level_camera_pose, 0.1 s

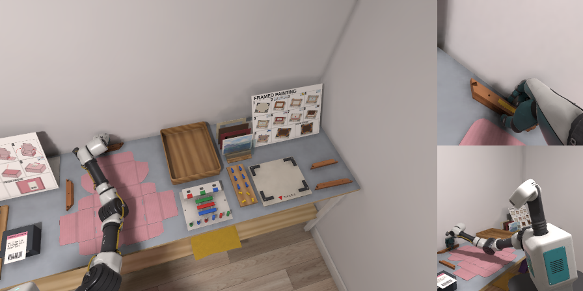R -549 1271 843, -3 100 9, -33 -9 94, 19, tips 15 23 124, 15 71 125, 6 44 74, -10 40 66, -21 39 60. Base. Camera 1292, 5 82 57, 100 -6 0
R363818461497600509467491594019t500500500i500500500m500500500r500500500l500500500 B500500500

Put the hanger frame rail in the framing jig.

R363818461497600508467491594006t500508499i500493500l501500499
